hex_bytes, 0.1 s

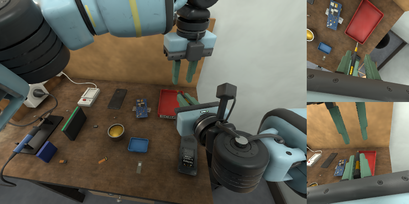R 88 267 281, -20 25 95, 98 1 21, 12. L 84 227 323, 0 100 -1, 98 0 22, 32. Base. Head 8 45. Camera 410, 0 71 71, 100 0 0

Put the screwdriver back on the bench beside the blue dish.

8178158367FB8DB7EAFFF800800800800800800B45800800800800800
